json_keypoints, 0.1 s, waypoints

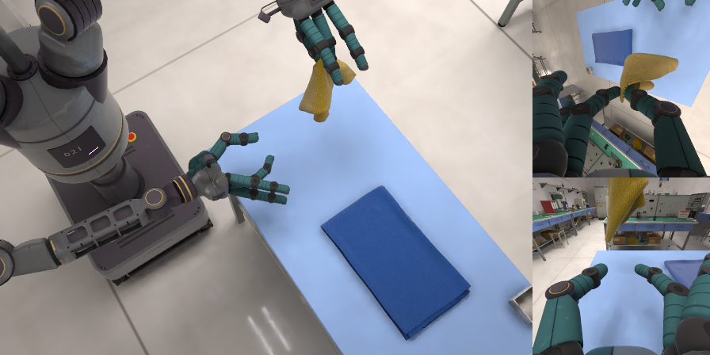R 484 465 966, 1 99 -14, 100 -1 1, 59, tips 0 -45 232, 37 165 206, 0 42 235, -37 164 207. L 481 690 1255, 61 0 -79, -79 0 -61, 1, tips 0 18 232, 37 -124 232, 0 -11 236, -37 -124 232. Camera 1093 176 2396, -34 17 -93, 54 84 -5
{"right": {"points": [483.4, 345.7, 983.0, 444.8, 464.8, 966.0, 523.8, 464.3, 966.6], "thumb": [0.0, -45.0, 232.0], "index": [36.8, 164.7, 206.3], "middle": [0.0, 42.4, 234.6], "ring": [-36.8, 164.4, 206.5]}, "left": {"points": [407.8, 689.4, 1349.9, 472.7, 689.7, 1248.4, 489.1, 689.7, 1261.0], "thumb": [0.0, 17.6, 232.4], "index": [36.8, -124.1, 232.2], "middle": [0.0, -11.3, 235.5], "ring": [-36.8, -123.7, 232.1]}}

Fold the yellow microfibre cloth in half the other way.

{"right": {"points": [483.8, 345.9, 985.2, 449.1, 464.8, 967.9, 519.5, 464.6, 968.4], "thumb": [0.0, -40.3, 232.0], "index": [36.9, 164.6, 206.4], "middle": [0.0, 37.7, 234.6], "ring": [-36.9, 164.3, 206.6]}, "left": {"points": [407.9, 689.7, 1350.3, 472.7, 690.1, 1248.8, 488.6, 689.5, 1260.9], "thumb": [0.0, 0.0, 224.7], "index": [36.9, -124.8, 232.0], "middle": [0.0, 16.5, 221.8], "ring": [-36.9, -125.1, 232.2]}}
